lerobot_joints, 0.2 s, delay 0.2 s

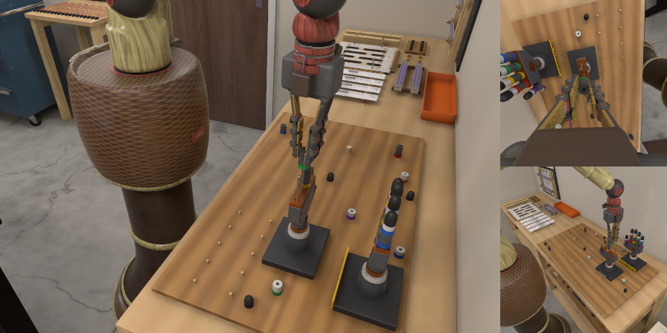R joints 21 18 29 84 0 48 74, 597 -211 297, 0 0 -100, -100 8 0, 17. Torso joints 416. Base. Camera 783 -794 693, -37 72 -58, 89 46 0
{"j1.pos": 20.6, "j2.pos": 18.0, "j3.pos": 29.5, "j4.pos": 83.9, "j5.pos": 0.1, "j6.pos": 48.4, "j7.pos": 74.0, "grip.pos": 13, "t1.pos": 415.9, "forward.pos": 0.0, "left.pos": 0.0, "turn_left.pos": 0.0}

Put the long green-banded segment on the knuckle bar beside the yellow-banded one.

{"j1.pos": 20.6, "j2.pos": 20.8, "j3.pos": 31.4, "j4.pos": 83.5, "j5.pos": 0.1, "j6.pos": 44.2, "j7.pos": 74.0, "grip.pos": 11, "t1.pos": 415.9, "forward.pos": -0.1, "left.pos": 0.0, "turn_left.pos": 0.0}
